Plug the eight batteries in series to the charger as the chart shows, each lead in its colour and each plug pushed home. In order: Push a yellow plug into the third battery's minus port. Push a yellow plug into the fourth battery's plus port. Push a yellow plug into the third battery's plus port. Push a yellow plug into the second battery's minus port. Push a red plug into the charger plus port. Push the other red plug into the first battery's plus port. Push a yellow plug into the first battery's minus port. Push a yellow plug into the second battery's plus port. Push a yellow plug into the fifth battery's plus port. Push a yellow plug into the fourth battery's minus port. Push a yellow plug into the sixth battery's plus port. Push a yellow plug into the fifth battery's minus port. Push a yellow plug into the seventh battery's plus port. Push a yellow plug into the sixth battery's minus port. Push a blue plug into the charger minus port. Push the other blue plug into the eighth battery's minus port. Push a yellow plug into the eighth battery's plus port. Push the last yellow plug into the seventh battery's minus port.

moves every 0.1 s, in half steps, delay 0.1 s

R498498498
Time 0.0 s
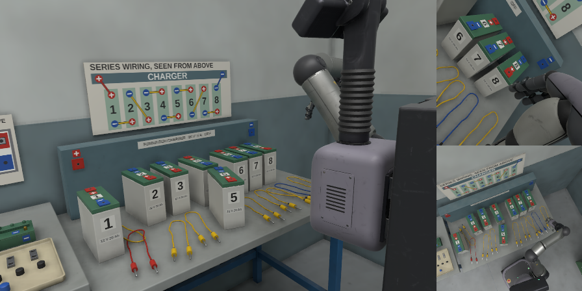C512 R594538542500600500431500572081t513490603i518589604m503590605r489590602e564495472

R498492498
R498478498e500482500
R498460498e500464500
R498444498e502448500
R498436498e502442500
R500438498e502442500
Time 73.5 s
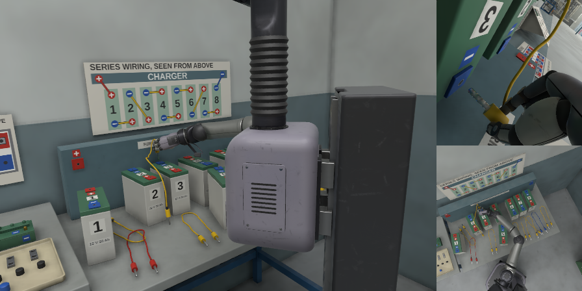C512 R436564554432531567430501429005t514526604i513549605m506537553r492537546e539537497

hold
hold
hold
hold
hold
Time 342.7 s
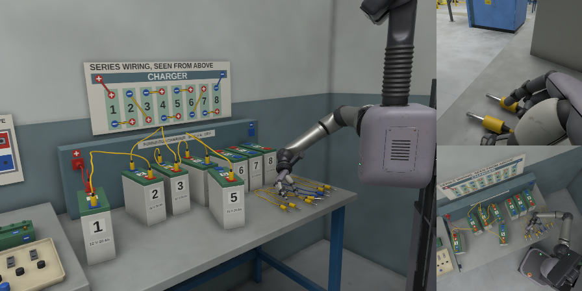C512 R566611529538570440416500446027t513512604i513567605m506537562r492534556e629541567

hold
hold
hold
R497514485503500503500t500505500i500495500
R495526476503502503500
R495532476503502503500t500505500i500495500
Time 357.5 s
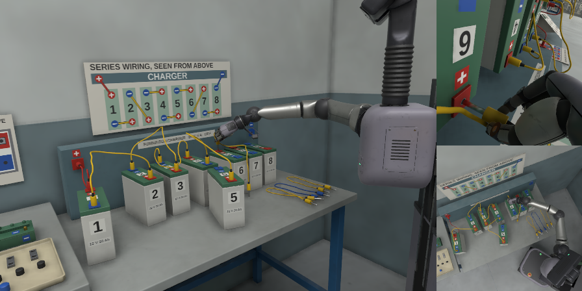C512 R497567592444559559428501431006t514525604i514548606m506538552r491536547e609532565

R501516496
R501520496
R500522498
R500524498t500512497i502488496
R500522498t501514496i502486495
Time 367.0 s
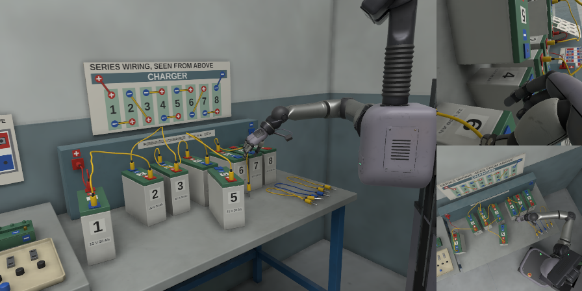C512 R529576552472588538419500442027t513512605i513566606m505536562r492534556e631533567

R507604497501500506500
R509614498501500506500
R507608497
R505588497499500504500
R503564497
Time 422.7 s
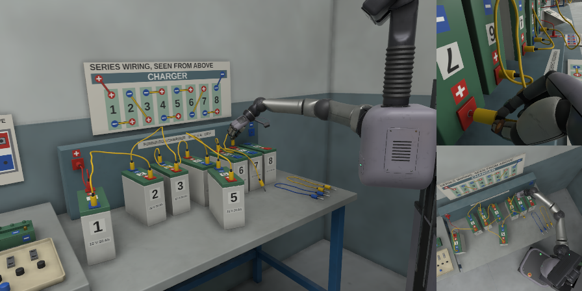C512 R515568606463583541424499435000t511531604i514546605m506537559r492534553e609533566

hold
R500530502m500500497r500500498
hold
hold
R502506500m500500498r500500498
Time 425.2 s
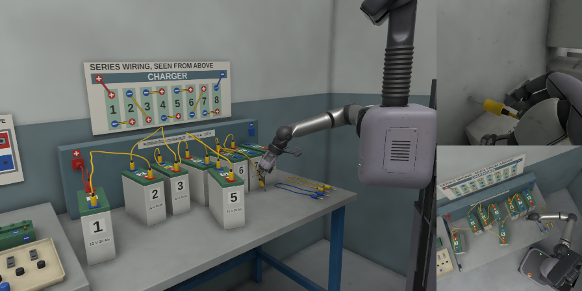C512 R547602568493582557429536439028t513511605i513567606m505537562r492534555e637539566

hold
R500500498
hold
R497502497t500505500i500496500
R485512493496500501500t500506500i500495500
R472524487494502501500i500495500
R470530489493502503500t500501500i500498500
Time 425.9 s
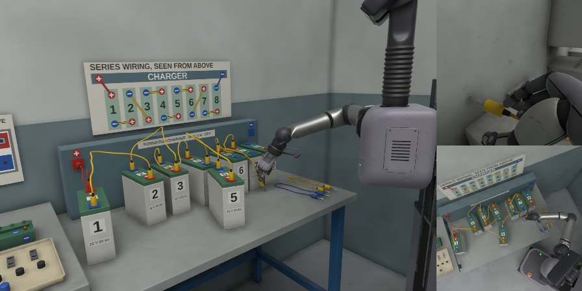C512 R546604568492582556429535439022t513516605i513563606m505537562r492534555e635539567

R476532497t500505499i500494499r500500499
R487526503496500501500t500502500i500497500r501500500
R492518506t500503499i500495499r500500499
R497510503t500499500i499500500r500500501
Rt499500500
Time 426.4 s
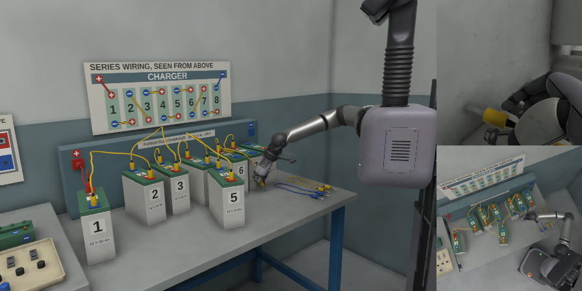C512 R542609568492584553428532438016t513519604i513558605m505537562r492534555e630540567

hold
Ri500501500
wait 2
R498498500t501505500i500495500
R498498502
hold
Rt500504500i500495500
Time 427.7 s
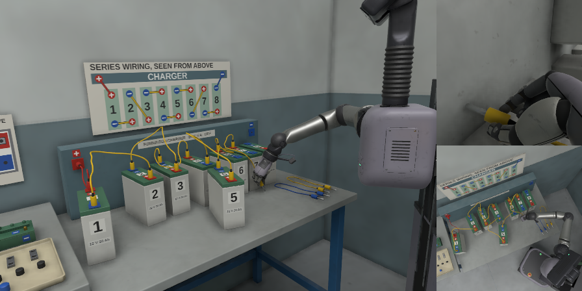C512 R542610568492584553428532438006t513526605i513552606m505537562r492534556e630540567

Rt501516494i502484493m500500497r500500497
Rt502520493i503481492
Ri503482493r500500498
R501496496m500500497r500500498
R501490494r500500498
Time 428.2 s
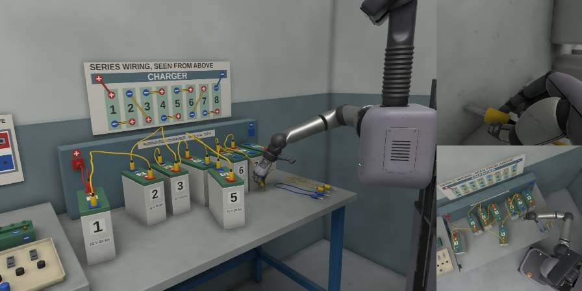C512 R542610568492584553428532438004t513527604i513549605m505537559r492534553e630540567

R504482491r500500498
R509470486502500502500m500500497r500500498
R520446476502496511500
R530416466502492519500r500500498
R531386456502488525500m500500498r500501498
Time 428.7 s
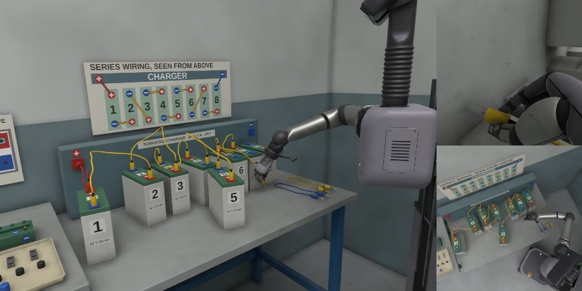C512 R543606566491584553428531438004t513527604i513549605m505537555r492534550e633539567

R523362452501486531500
R502350453501486531500
R482346461501486531500
R457350472502486529500m500501499r500501499
R434358485502486529500
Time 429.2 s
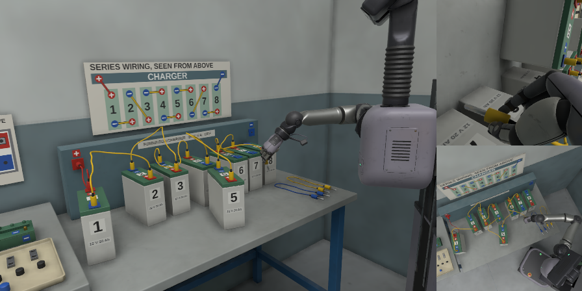C512 R545579558470579552429518432004t513527604i513549605m505537554r492535548e646539564

R407378501503486533500
R388408516502484535500
R389460528503486533500
R404510534502488527500
R434540530e464506506
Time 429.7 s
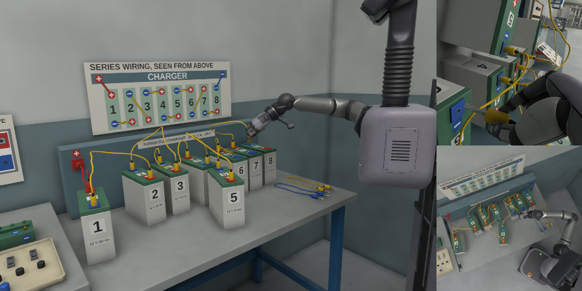C512 R527557558448570549434503425005t513527604i513549605m505538553r492536547e636535566

R462548524e476510505
R483536512e489510504
hold
hold
hold
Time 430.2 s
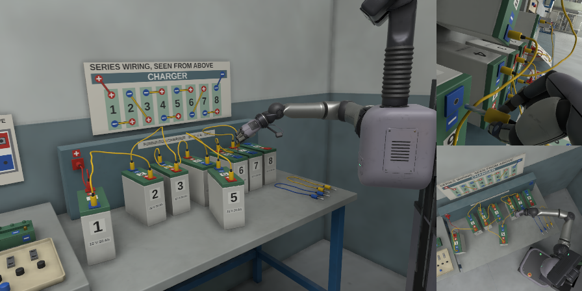C512 R518564563442566548436499423005t513527604i513549605m505538553r492536547e631536567

hold
hold
hold
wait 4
R498504498498500498500
R497510497
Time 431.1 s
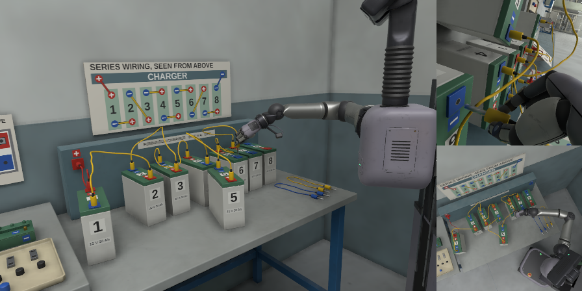C512 R518564563441566548436499423005t513527604i513549605m505538553r492536547e631536567

R497516497497500497500
R498520498498500498500
R500518498
R502516500
R502516500
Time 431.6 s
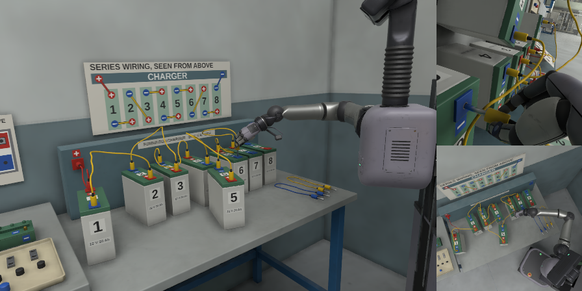C512 R518567563443567547436499423005t513527604i513549605m505538553r492536547e630536567

R502520500
R502524498
R500524498
R500522498
hold
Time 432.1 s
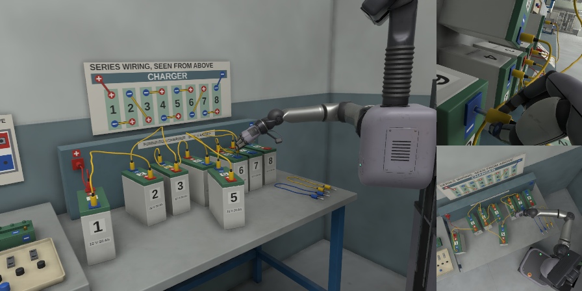C512 R518571563442567547436499423004t512527604i513550605m505538553r492536547e630537567

hold
hold
hold
hold
hold
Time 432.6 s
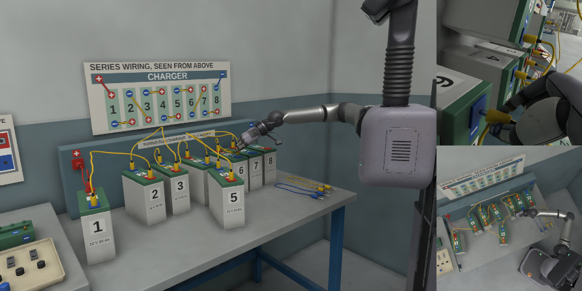C512 R518572563442567547436499423004t512527604i513550605m505538553r492536547e630537567

R500504500499500496500t503513496i502487495
R498502500497500493500t501504499i501496499
R498496502496500491500t500499500i500501500
R498488502494500490500t500498500i500502500
R498472502494500490500t500497500i500503500
R498460498494500490500t500495500i500504500
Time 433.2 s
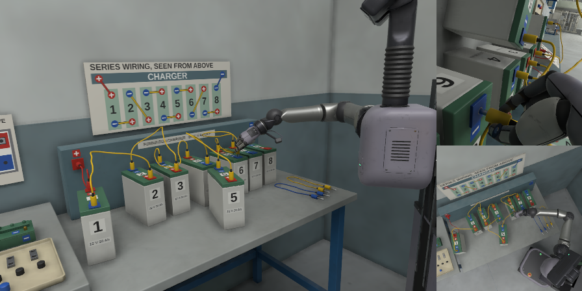C512 R518571564445571545436500423008t512525604i513552606m505538553r492536547e629536567

R499464496i500505500m500501503r500499504
Rt501497500m500499506r500498505
Rt501499500m500498507r500498506
R500496498498500500500m500499504r500499505
Rm500500502
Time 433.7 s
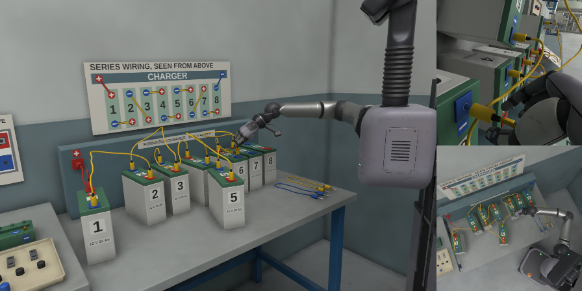C512 R518566563448574543436500423014t512521604i513558606m505537559r492534553e628535567

Rm500500502
Rm500500502
Rt500504500i499495500m500500503
R498498500498500498500i500495500
R498498500497500495500i500494500m500500501
R496498499495500493500t500503501i500494500
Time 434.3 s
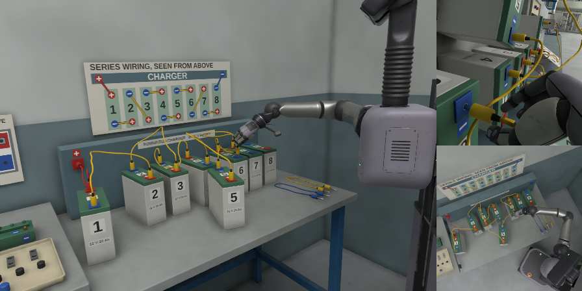C512 R518566563448574543436500423010t512523604i513555606m505537562r492534555e628535567

R498498500494500492500t500503500i500494500
R498498500494500492500t500504500i500495500
R498500498494500492500t500505500
Rt500505500i500498500
R498504498497500495500t500501500i500498499
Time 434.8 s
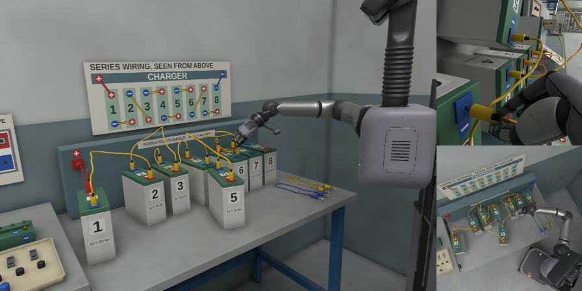C512 R518566564452578540436500423002t512528604i513548606m505537562r492534555e626535567

R500510498t500503500i500499500
R500516498
R500518498t500504500
R502522498i500499499
R500528500t502504499
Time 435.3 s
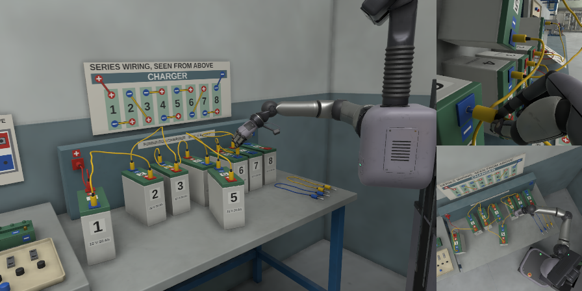C512 R518567563453579539436500423000t511530605i513548606m505537562r492534555e625534567

R500532500
R500534500i501497499
R500538500t505504499
Ri501496499
Rt505504499
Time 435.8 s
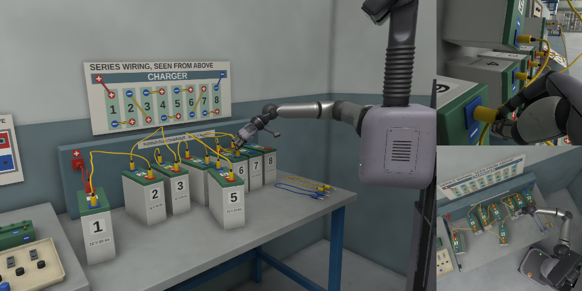C512 R518570563453579539436499423000t510531605i513549606m505537562r492534555e625535567

Rt506505499i501495499
hold
Rt507505499
Rt507506498i501494498
R500516500t507501498i500499498
R502506498t508492499i500509499
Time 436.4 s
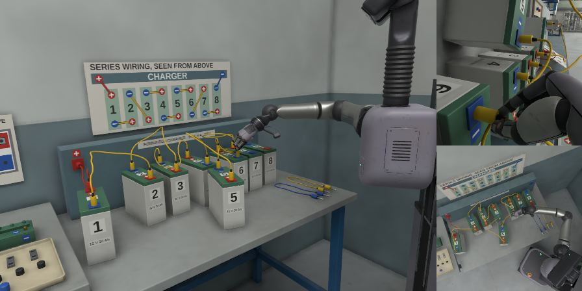C512 R518571563452579539436499423000t510531605i513548606m505537562r492534555e625535567

R505488497t508482499i500519499
R515456487t508480499i500520499
R530426476498500498500t501485500i500513500
R564440470485502484500t496495501i500504501
R595474468470504471500t494500501i499499501
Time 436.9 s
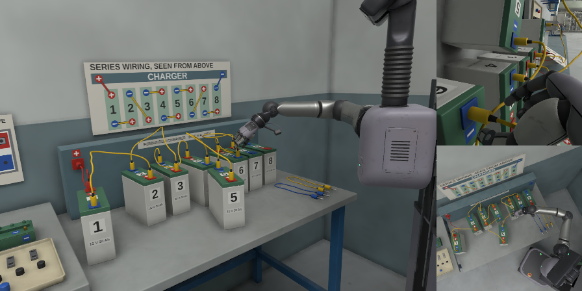C512 R520566562454580538436500423028t519512603i513568604m505537562r492534555e627534567

R619518474455506455500
R629550476446508447500
R634572479441508442500i500499500
R635580482440508439500
R635586482438508439500
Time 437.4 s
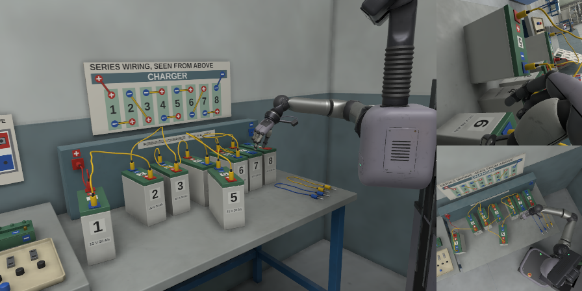C512 R543569556480597515433497426028t513512604i512567605m505537562r492534555e638536566

R635588482438508437500
R635590484438508437500
R637590484438508437500e535508490
R635592484440508439500e528502492
R629598484443508444500
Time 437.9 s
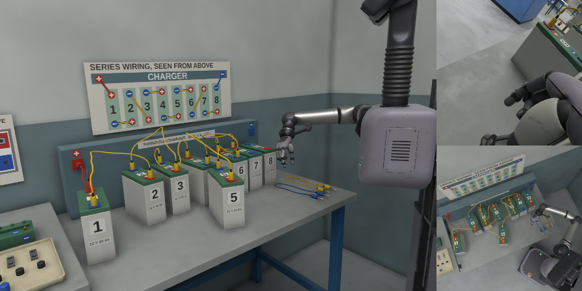C512 R571587552521594474427497431028t513512604i512567605m505537562r492534555e648540564

R604604487455508455500
R574608490469506466500
R543594493
R519574496492500490500
R509544498
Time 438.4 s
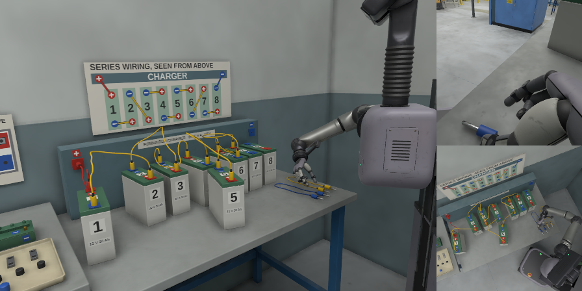C512 R591607549545572447424500435028t513512604i512567605m505537562r492534555e647540564

R502522498
hold
hold
hold
hold
hold
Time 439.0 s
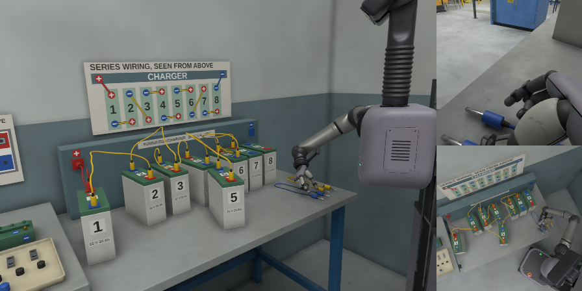C512 R592613549546571446424500435028t513512604i512567605m505537562r492534555e644541565

hold
R498500500
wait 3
R500514484t500504500i500496500
R500526471t500505500i500495500
R500532471t500505500i500495500
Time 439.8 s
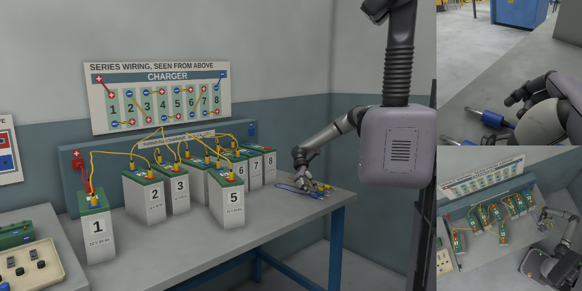C512 R592614548546571446424500435025t513513604i512565605m505537562r492534555e643541565

R500526484t500504500i500495500
R500516492t500504500i500495500
R498508498t500504500i500495500
Rt500504500i500495500
Rt500504500i500495500
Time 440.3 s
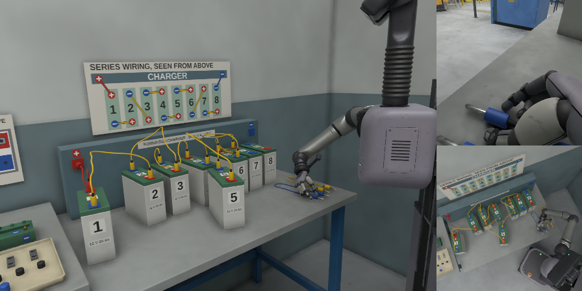C512 R592618545546571446424500435016t513519604i513558605m505537562r492534555e641542565

Rt499504500i500495500
Rt499504500i500495500
R500500498t499504500i500494500
Rt500504500i501494500
R500498498t500505500i501494500
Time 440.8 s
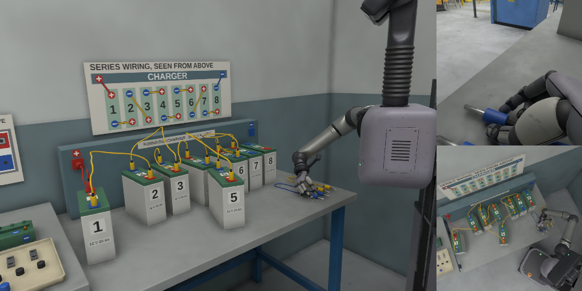C512 R592618545546571446424500435007t513524605i513551606m505537562r492534555e641542565

R500494498t500505499i501495498
R501482496t500513496i502487495m500500498r500500499
R503466497500502500500t501517494i503484493m500500497r500500497
R505434497500506502500t501510496i502490496
R506406501499514506500t501509497m500500497
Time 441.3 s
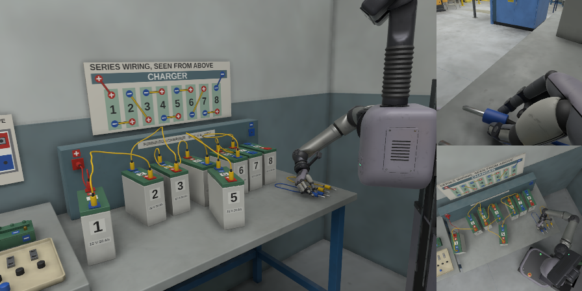C512 R592615545546571446424500436004t513526604i514549606m505537560r492534553e643542565

R493380513495534513500m500500497r500500498
R478368524493556521500t502511497i501489496r500500498e598488455
R465374535492572527500t502514496i501487495m500500497r500500498
R460388540489580530500t502516495i502485494r500500498
R459402546487584530500t503518494i503483493m500500498r500500498
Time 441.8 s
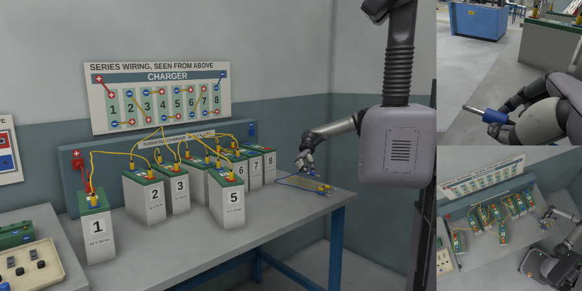C512 R588592549518573434408488462005t513525604i513549605m505537556r492534550e660539558

R460414550485584529500t503520493i504481492m500500498
R461424553484586527500t503522492i503479490m500500498r500501498
R465432554480586526500m500501498
R469440556476586523500
R472448559473586520500r500501499
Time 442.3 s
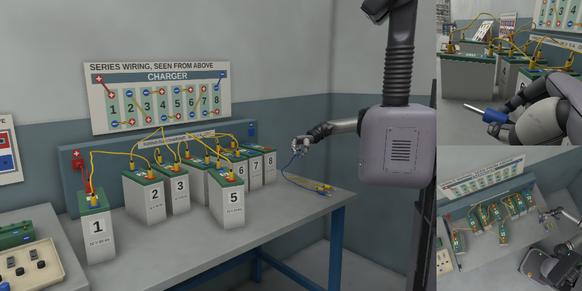C512 R579576559464563432407469521005t513526604i513548605m505537553r492535548e675541546

R474456562469584518500
R477464565467584517500
R479470567466582515500
R482476570462582512500
R484482572459582509500
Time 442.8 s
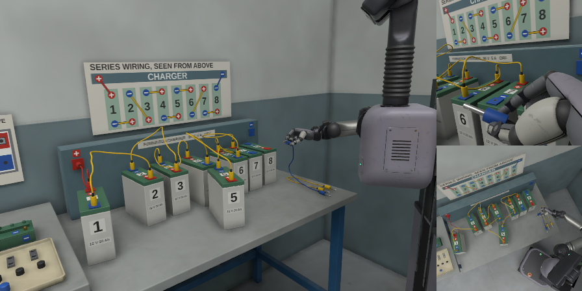C512 R572567573423544454439470574005t513526604i513548605m505538553r492535547e682544538

R485488575457580507500
R487492577454578506500
R486494579452576503500
R486498581449576501500
R481500582447574498500e450460558
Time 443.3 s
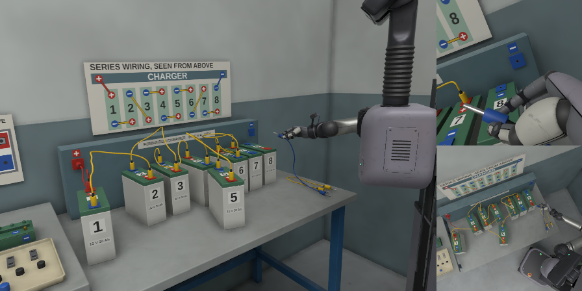C512 R569564590405531490489497599005t513526604i513548605m505538553r492535547e680539540

R477502583444572495500
R473504582440570493500
R467502581439568488500
R461500579438564486500
R456496574436560483500
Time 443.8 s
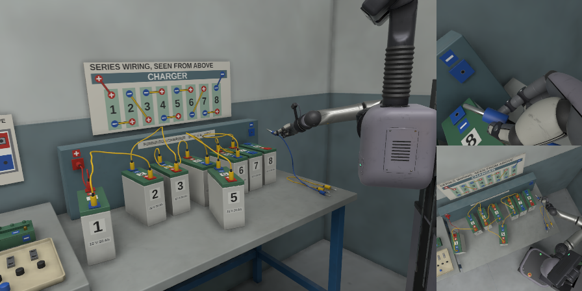C512 R565564608410538524537534586005t513526604i513548605m505538553r492535547e668533552

R451494571438556486500
R441502571445546488500
R434512573459534491500
R442520565475522492500
R456518549
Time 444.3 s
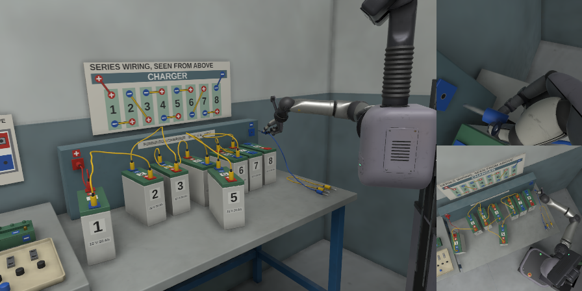C512 R555566625424556533565556551005t513526604i513548605m505538553r492535547e643536565

R475512529
R489506514500502500500
Rt502515495i502486495r500501500
Rt502510497i502492497
hold
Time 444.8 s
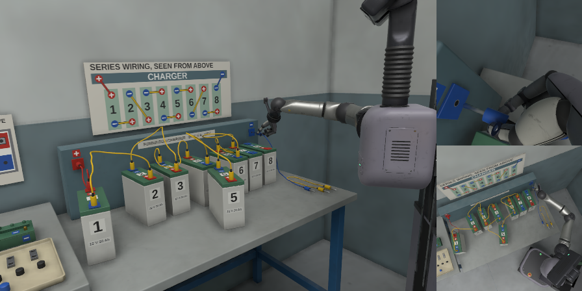C512 R551568630426558534567557547005t513526604i513549605m505538553r492536547e632538567

Ri502491497
Rt501509497i501490496
hold
hold
hold
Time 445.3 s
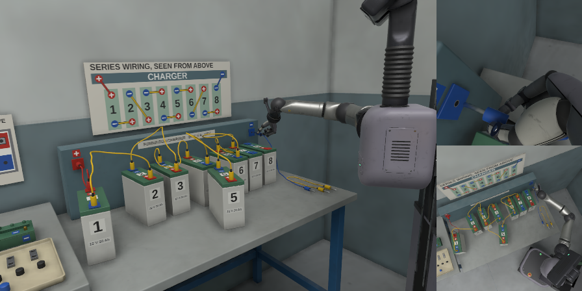C512 R551568630426558534567557547005t514526604i513549605m505538553r492536547e632538567

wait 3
R498496500497496497500
R498496502491492494500
R495496505491492494500
R492496506
R490496510
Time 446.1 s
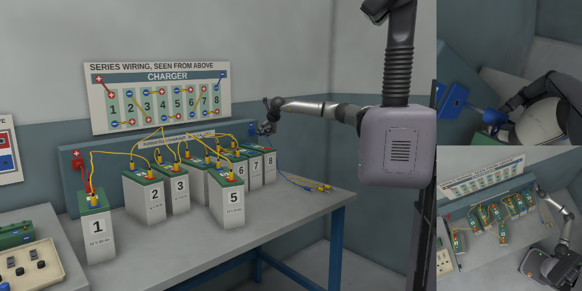C512 R551568630427561530567557547005t514526604i513549605m505538553r492536547e631538567

R489498512
R489498512
R489498512
R491498514500500500500
R488498516
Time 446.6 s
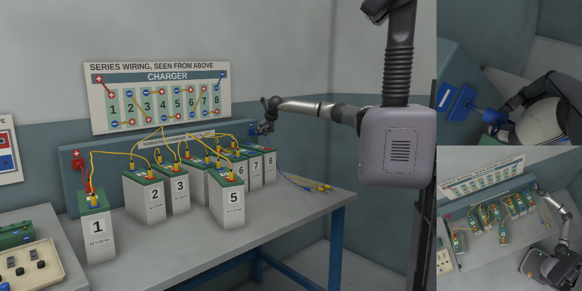C512 R549568633427562529567557547005t514526604i513549605m505538553r492536547e627538567

R486498517
R486496517
R487498513t502512497i502488496
Rt502514496i502486495
Rt503516495i503484494
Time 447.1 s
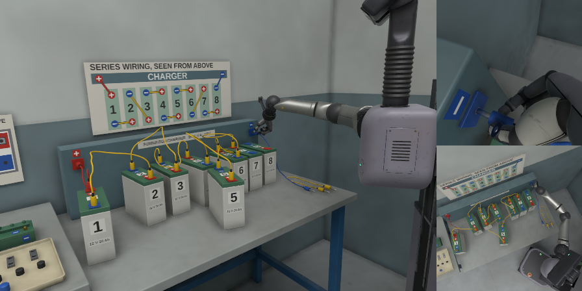C512 R547568636427562528567557547005t513526604i513549605m505538553r492536547e622538567

Rt504518494i503482493
Rt504520492i504480491
Ri504479491
Rt504520492
hold
